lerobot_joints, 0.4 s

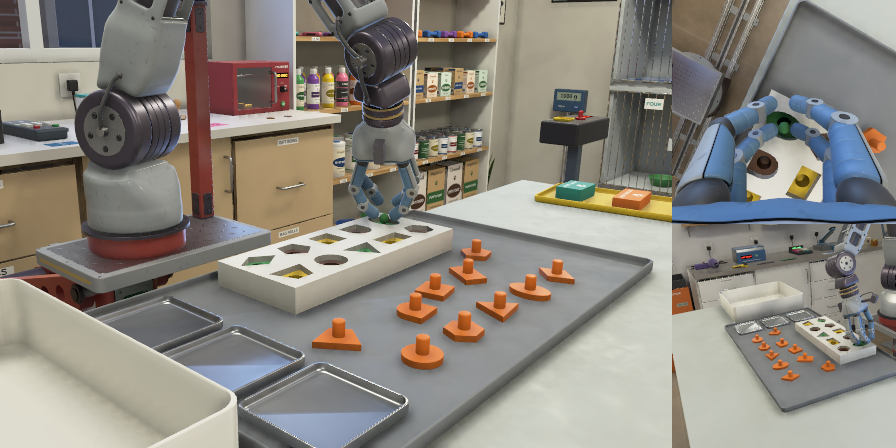R joints -22 16 126 29 44 -29, 649 232 64, -17 30 -94, 87 48 0, 12, tips 18 -14 146, 18 14 146, -18 15 146, -18 -16 146. Torso joints 356. Base. Camera 1270 -583 318, -64 72 -27, 74 67 1
{"j1.pos": -21.8, "j2.pos": 16.2, "j3.pos": 125.8, "j4.pos": 29.3, "j5.pos": 44.4, "j6.pos": -29.5, "grip.pos": 10, "thumb_x.pos": 18.4, "thumb_y.pos": -14.4, "thumb_z.pos": 146.1, "index_x.pos": 18.4, "index_y.pos": 13.7, "index_z.pos": 146.0, "middle_x.pos": -18.4, "middle_y.pos": 15.3, "middle_z.pos": 146.2, "ring_x.pos": -18.4, "ring_y.pos": -15.6, "ring_z.pos": 145.9, "t1.pos": 355.6, "forward.pos": 0.0, "left.pos": 0.0, "turn_left.pos": 0.0}

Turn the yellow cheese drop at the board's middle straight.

{"j1.pos": -21.8, "j2.pos": 16.2, "j3.pos": 125.8, "j4.pos": 29.3, "j5.pos": 44.4, "j6.pos": -29.5, "grip.pos": 18, "thumb_x.pos": 18.4, "thumb_y.pos": -19.5, "thumb_z.pos": 146.4, "index_x.pos": 18.4, "index_y.pos": 19.6, "index_z.pos": 146.6, "middle_x.pos": -18.4, "middle_y.pos": 19.8, "middle_z.pos": 146.8, "ring_x.pos": -18.4, "ring_y.pos": -19.5, "ring_z.pos": 146.5, "t1.pos": 355.7, "forward.pos": 0.0, "left.pos": 0.1, "turn_left.pos": 0.0}
